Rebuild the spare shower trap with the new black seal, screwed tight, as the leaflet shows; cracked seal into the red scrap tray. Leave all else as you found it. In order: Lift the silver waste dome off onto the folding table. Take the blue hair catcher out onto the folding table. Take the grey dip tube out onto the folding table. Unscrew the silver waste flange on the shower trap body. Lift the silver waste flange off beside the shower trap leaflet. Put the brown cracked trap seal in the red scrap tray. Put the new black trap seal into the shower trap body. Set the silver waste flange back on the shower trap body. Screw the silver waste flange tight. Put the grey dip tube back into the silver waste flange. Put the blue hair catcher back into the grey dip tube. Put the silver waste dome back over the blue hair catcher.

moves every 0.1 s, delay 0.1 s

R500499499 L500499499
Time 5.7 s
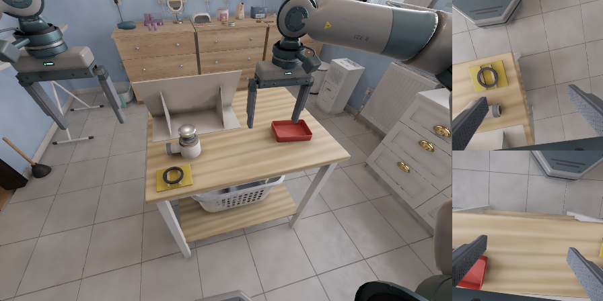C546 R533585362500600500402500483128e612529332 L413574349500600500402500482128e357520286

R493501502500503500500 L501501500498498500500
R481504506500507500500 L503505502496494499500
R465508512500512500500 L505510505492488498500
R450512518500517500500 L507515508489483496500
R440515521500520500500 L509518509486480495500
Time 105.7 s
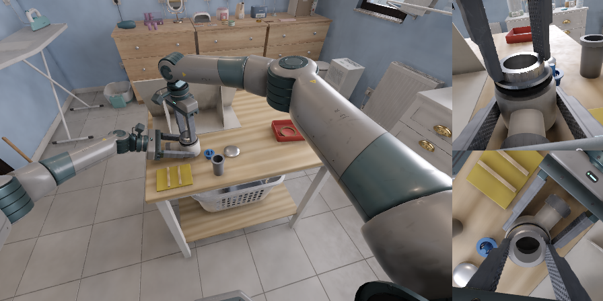C546 R461626387500600500446501584056e535549345 L464641388591533523524500403083e375592296

R501499499501578500500
R501499499501578500500
R501499499501578500500
R501499499501578500500
R501499499501578500500
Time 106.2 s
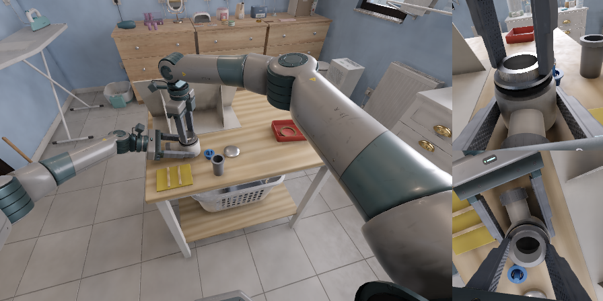C546 R461626387500600499546501589056e535548345 L464641388592533523524500403083e375592296

R501499500501578500500
R501499500501578500500e495496499
R501499500501578500500
R501499499501578500500
R502499499501578500500
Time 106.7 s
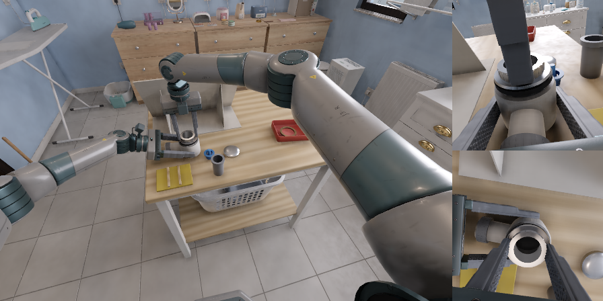C546 R461626387500600499600500505056e535546345 L464641388592533523524500403083e375592296

R502499499500578500500
R502499499500578500500
R501499499500578500500
R501499499500578499500
R501499499500574500500
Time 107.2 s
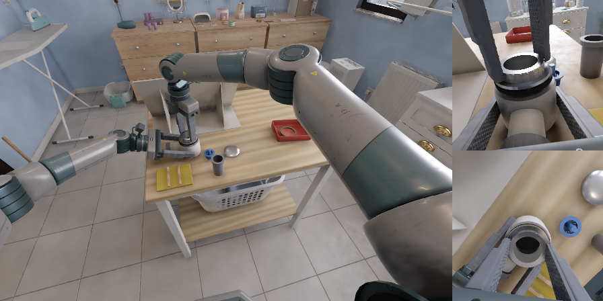C546 R461626387500600500555500416056e534544345 L464641388591533523524500403083e375592296

R501499499500555500500
hold
R501499499500514500500
hold
hold
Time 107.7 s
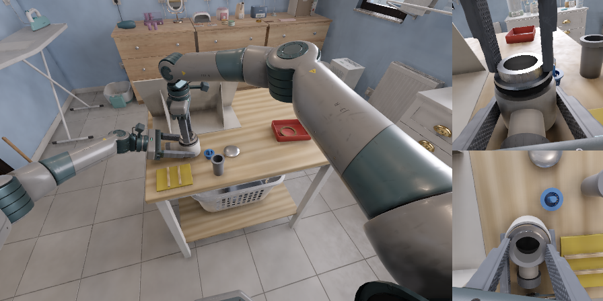C546 R461626387500600500500500400056e534543345 L464641388592533522524500403083e375592296

hold
R501499499500500500512
hold
hold
hold
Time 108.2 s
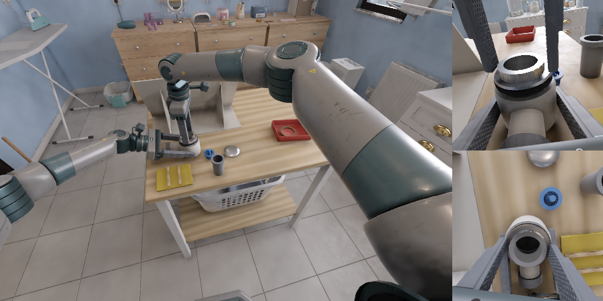C546 R461626387500600500499500400068e534543345 L464641388591533523524500403083e375592296

R502499499500496500500
R502499499500478500500
R502499499500456500500
R501499499500438500500
R501499499500429500500
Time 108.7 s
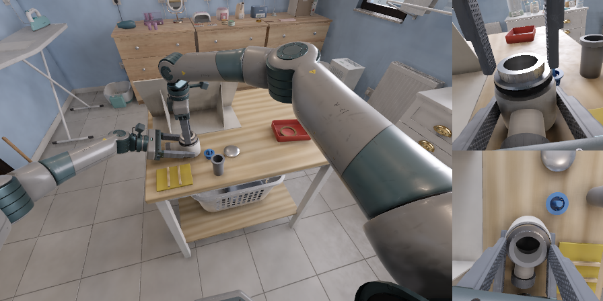C546 R461626387500600500533500406068e534544345 L464641388591534523524500403083e375592296

R501499499500426500500
R501499499500425500500
R501499499500425500500
R501498499500425500500
R502499499500425500500
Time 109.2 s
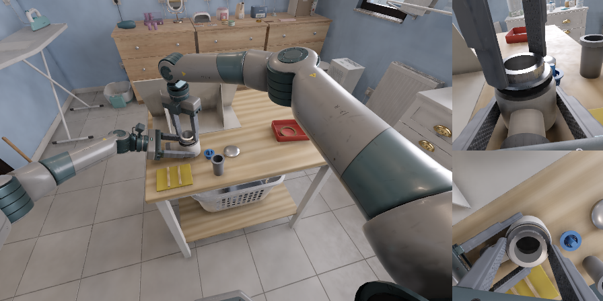C546 R461626387500600500597500476068e534546345 L464641388591534523524500403083e375592296

R501499499500425500500
R501499499500425500500
R501499499500425500500
R502499499500425500500
R501499499500425500500
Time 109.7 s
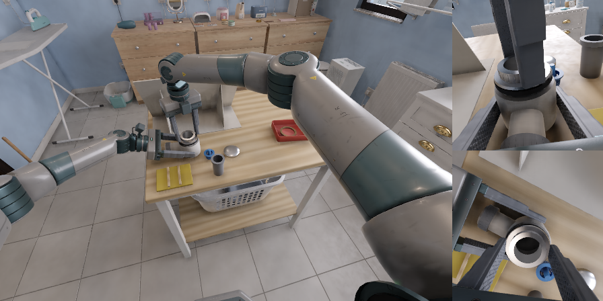C546 R461626387500600500572500569068e535548345 L464641388591534523524500403083e375592296

R501499499500425500500e495503500
R501499499500425500500
R501499499500425500500
R501499499500425500500
R501499499500425500500
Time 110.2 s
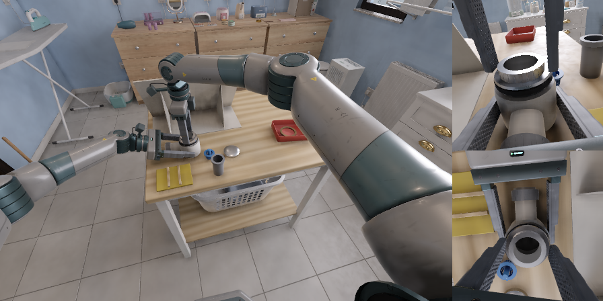C546 R461626387500600500480500598068e535548345 L464641388591534523524500403083e375592296

R501499499500425500500
R501499499500425500500
R501499499500425500500
R501499499500425499500
R502499499500428499500
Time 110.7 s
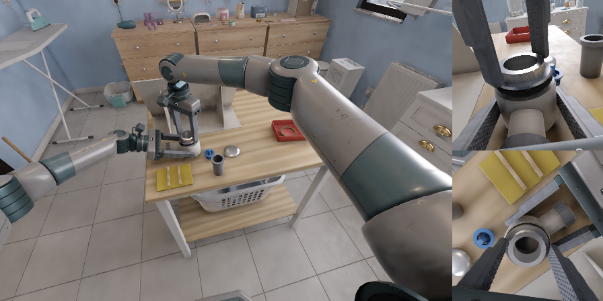C546 R461626387500600500407499536068e536550345 L464641388591534523524500403083e375592296

R502499499500447499500
R502499499500469500500
hold
hold
hold
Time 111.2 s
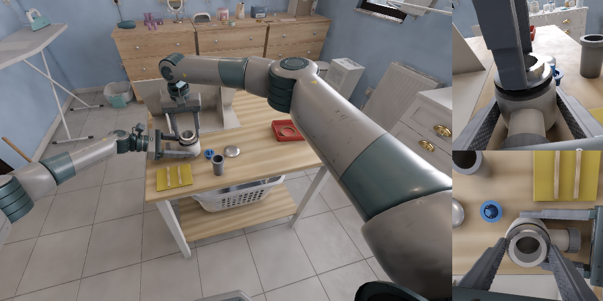C546 R461626387500600500400500490068e536550345 L464641388591533523524500403083e375592296

R501499499500500500460
R501499499500500500460
R501499499500500500460
R501499499500500500490
R501499499500500500490
R501499499500500500490
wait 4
R501499499500523500500
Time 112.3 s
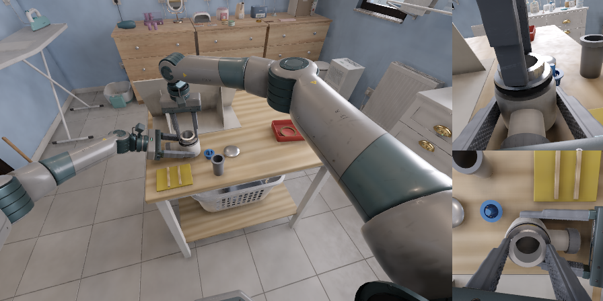C546 R461626387500600500401500490056e535550345 L464641388591533523524500403083e375592296

R501499499500545500500
R501499499500565500500
R501499499500572500500
R501499499500575500500
R501499499501576500500
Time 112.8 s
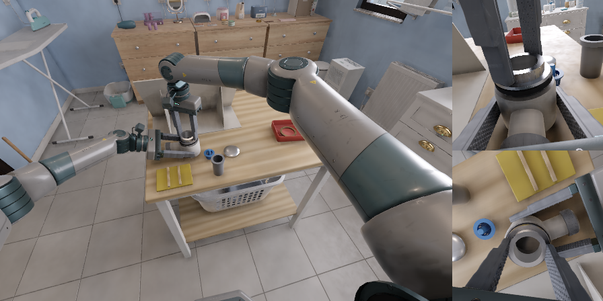C546 R461626387500600500415500552056e535550345 L464641388592533523524500403083e375592296

R501499499501576500500e496497499
R501499499501576500500
R501499499501576500500
R501499499501577500500
R501499499501577500500
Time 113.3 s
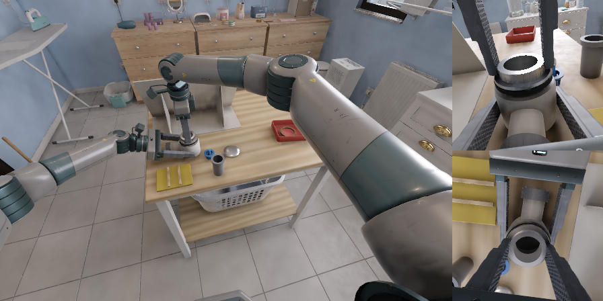C546 R461626387500600500499500600056e535549345 L464641388592533523524500403083e375592296

R501499499501577501500
R501499499501576500500
R501499499501576500500
R501499500501576500500
R501499500501576500500e495496499
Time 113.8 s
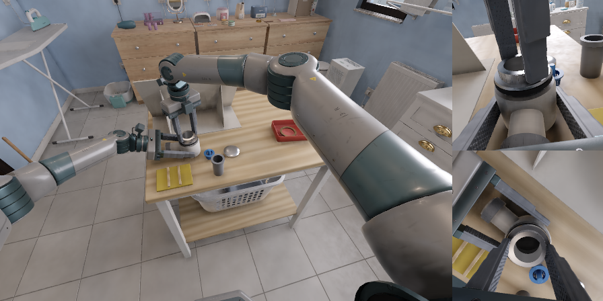C546 R461626387500600499585500553056e535548345 L464641388592533523524500403083e375592296

R501499500501576500500
R501499500501575500500
R501499499501566500500
R502499499501555500500
R502499499500545500500
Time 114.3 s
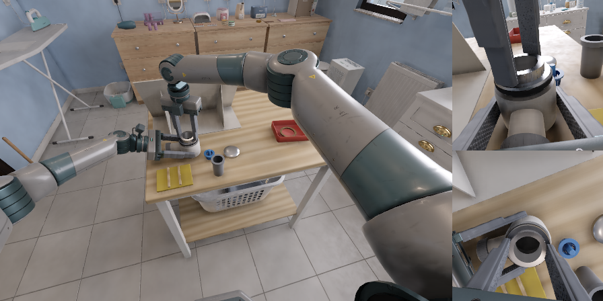C546 R461627387500600500591500459056e534546345 L464641388592533523524500403083e375592296

R502499499500541500500
R502499500500540500500
R501499500500538500500
R501499500500529500500
hold
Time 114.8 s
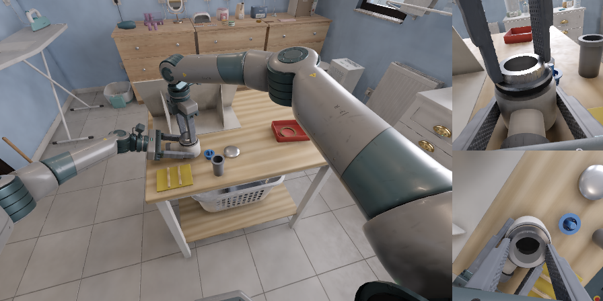C546 R461627387500600500559500419056e534545345 L464641388592533521522500402083e376592297

hold
hold
hold
hold
R500499500501505500519
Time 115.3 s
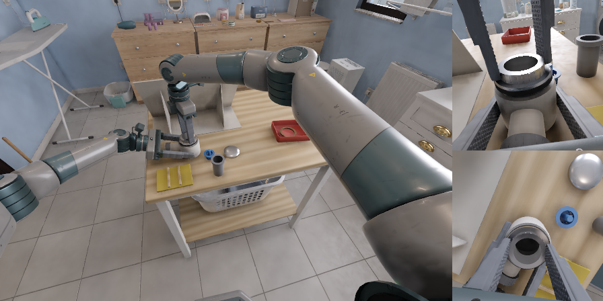C546 R461627387500600499553499415056e534545345 L464641387592533519520500402083e376592297

hold
hold
hold
R503492497
R505480495
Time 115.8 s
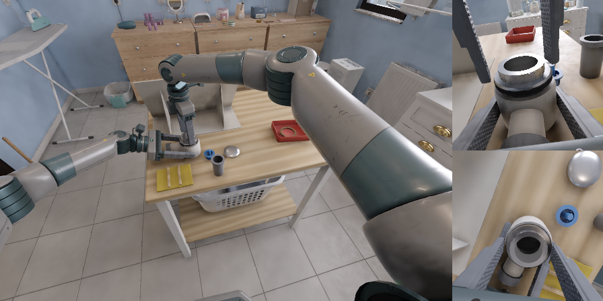C546 R461627387500600500549500413075e534545345 L464641388591533523524500403083e375592296

R515475486
R530480473
R544491460e557482505
R553499453e566484503
R556504449499500500493
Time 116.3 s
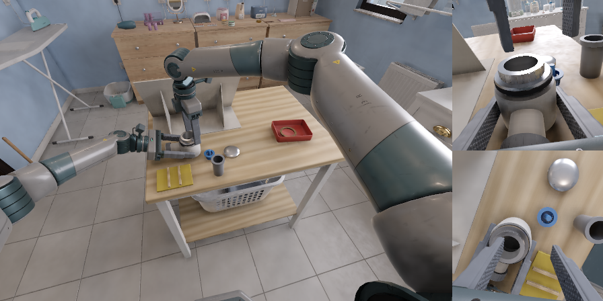C546 R472621378500600501549501413075e550537346 L464641388591534523524500403083e375592296

R556506448
R550506452
R542505460
R529503471
R517502483
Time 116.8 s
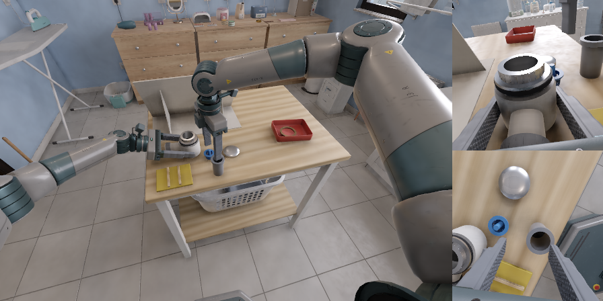C546 R489622361500600501549501413068e570534345 L464641388591533523524500403083e374592296

hold
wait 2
R501499499
hold
R501504499
R501512500
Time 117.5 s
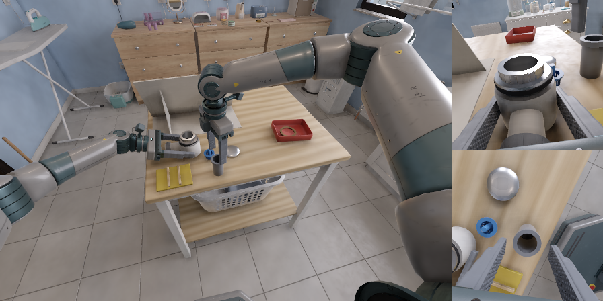C546 R491623359500600500549500413068e572534345 L464641388591533523524500403083e375592296

R501518500
R501519500
R501514499
R501508499
hold
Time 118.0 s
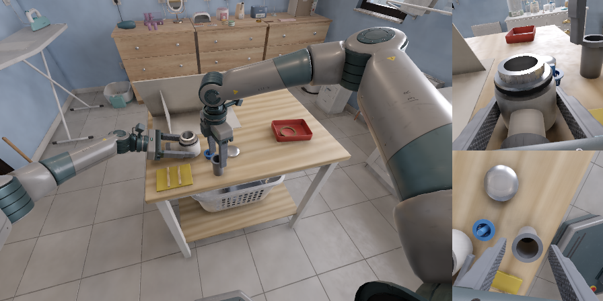C546 R491629359500600500549500413068e571538345 L464641388591533523524500403083e375592296

hold
hold
R500499499500500501460
R500499499500500501460
R500499499500500500460
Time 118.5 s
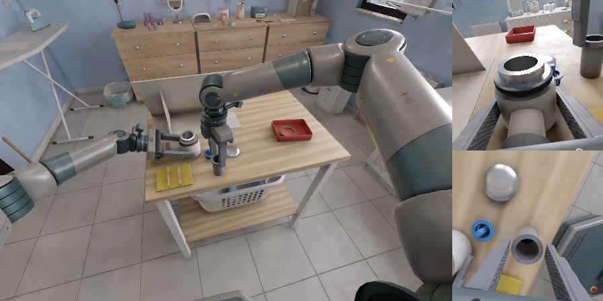C546 R491629359500600500549500413049e572538345 L464641388591533523524500403083e375592296

R501499499500500500490
R501499499500500500490
R501499499500500500490
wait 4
R500485500
R498470502
R492452508
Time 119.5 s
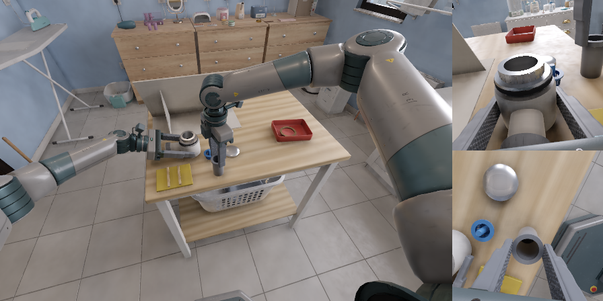C546 R491628359500600500549500413048e572536345 L464641388591533523524500403083e375592296

R484442514e483471497
R472443524e470473498
R462449533
R454460540
R449469545
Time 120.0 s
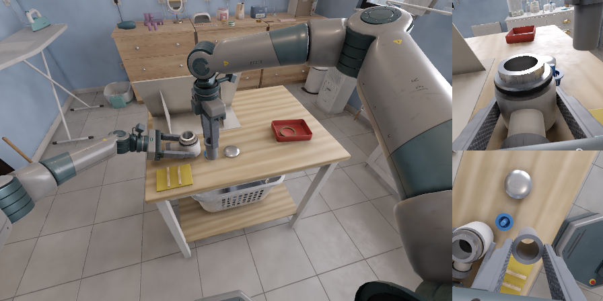C546 R482608367500600499549499413048e561527345 L464641388591534523524500403083e375592296

R447476547
R449481546
R459493536
R472505525
R486510514
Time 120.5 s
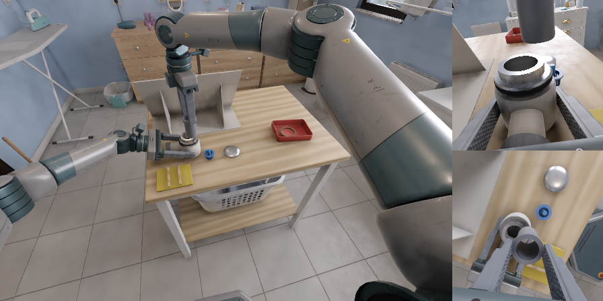C546 R463601384500600498549498413048e537529343 L464641388591533523524500403083e375592296

hold
hold
hold
hold
R501506498
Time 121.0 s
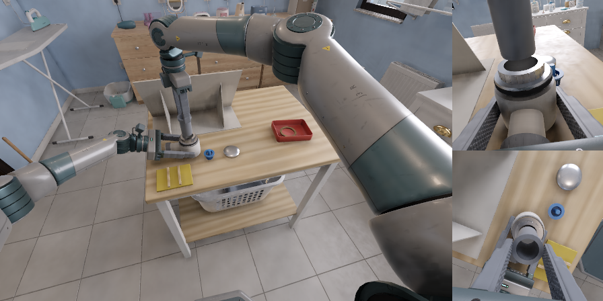C546 R461603387500600500549500413048e534531343 L464641388591533523524500403083e375592296

R501513498
R501522498
R501528499
R501534499
R501537499
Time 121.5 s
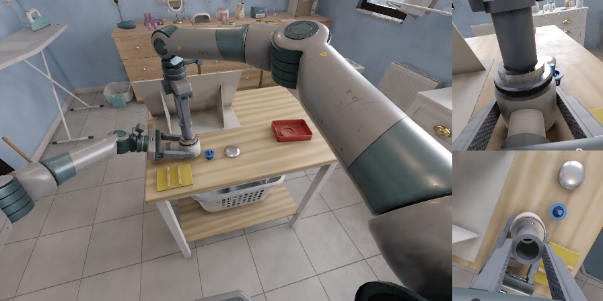C546 R461612387500600500549500413048e534536344 L464641388591533523524500403083e375592296

R501534499
R501529499
R501521499
R501515499
R501509499
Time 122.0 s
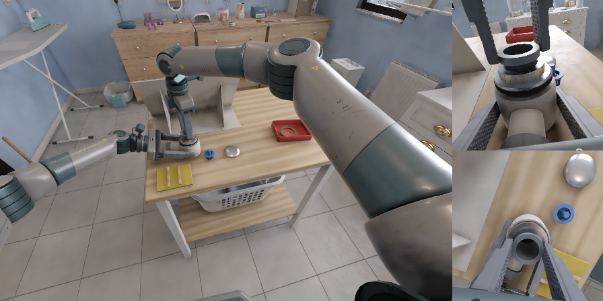C546 R461623387500600500549500413048e534542345 L464641388591534523524500403083e375592296

hold
hold
hold
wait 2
R501499499500500500520
hold
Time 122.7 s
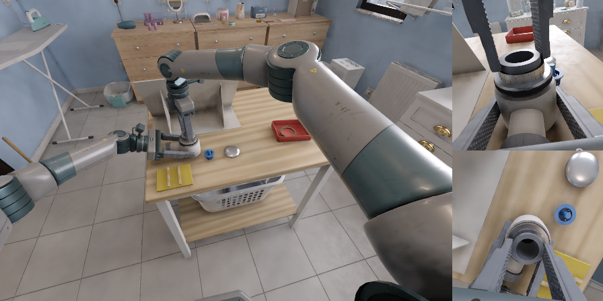C546 R461624387500600500549500413049e534543345 L464641388591533523524500403083e375592296

hold
hold
R502493498
R504483498500501500500
R512477495500505500500
R525479490500511500500
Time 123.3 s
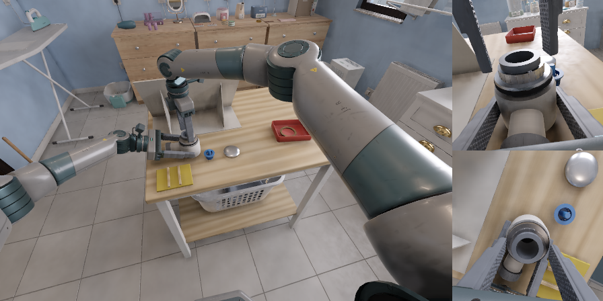C546 R461622387500600500548500413068e535541345 L464641388591533523524500403083e375592296

R537489485500517500500
R545500482500520500500
R546513482500521500464
R542527482499519501500
R533534486499515500500
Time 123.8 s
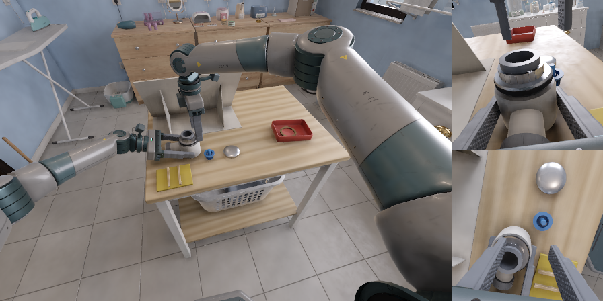C546 R475620382500600501528501404048e553537346 L464641388591534523524500403083e375592296

R521534490499510500500
R511526494
R504515497
R502507498500501500500
hold
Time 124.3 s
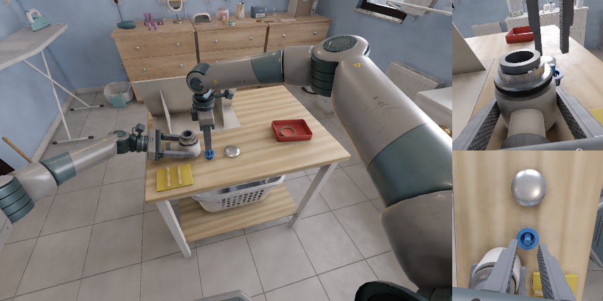C546 R481631379500600500517500401032e557541347 L464641388591533523524500403083e375592296

hold
R501499499
hold
R501503500
R501511500
R501517500
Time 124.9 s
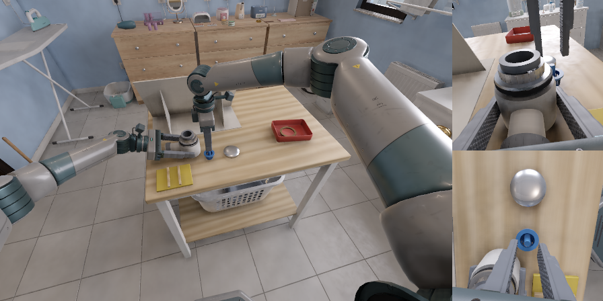C546 R481632379500600500516500401032e558542347 L464641388591534523524500403083e375592296

R501520499
R501518499
R501515499
R501510499
hold
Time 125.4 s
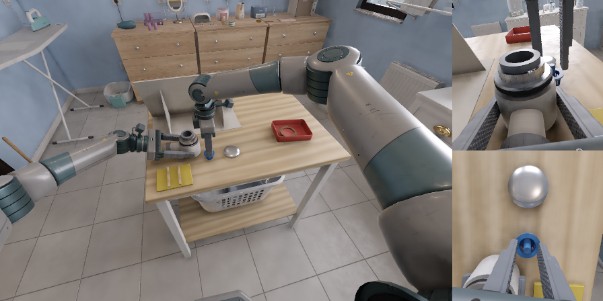C546 R481639379500600500516500401032e557546347 L464641388591533523524500403083e375592296

R500502499
hold
R501500499500500500468
hold
R501499499
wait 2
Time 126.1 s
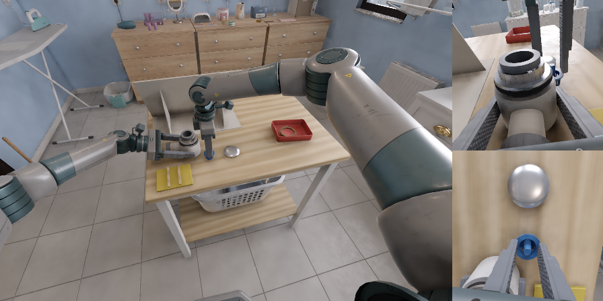C546 R481640379500600500516500401032e557547347 L464641388591534523524500403083e375592296

hold
hold
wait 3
R500485499e498489499
R500469500e498482499
R496448501
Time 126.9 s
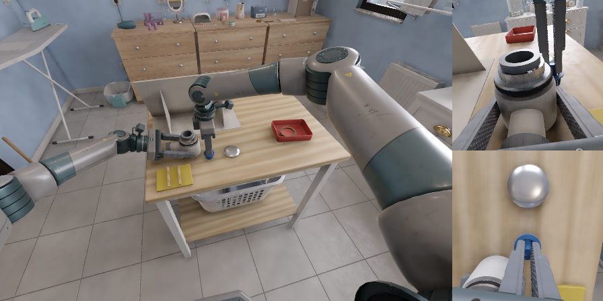C546 R481637379500600500516500401011e557544347 L464641388591534523524500403083e375592296

R492435503
R482430506
R471432511
R457446516
R448462519
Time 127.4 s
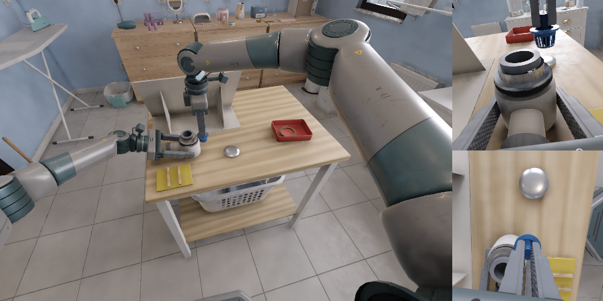C546 R473613382500600499516499401011e549532345 L464641388591534523524500403083e375592296

R454487516
R468505511
R484512506
hold
hold
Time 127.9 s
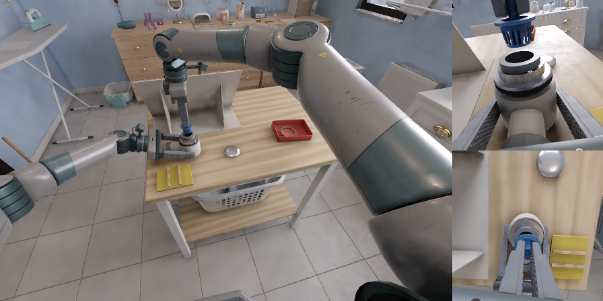C546 R461612387500600499516499401011e534535344 L464641388591534523524500403083e375592296

hold
hold
R501506499
R501513499
R501519499
R501520499
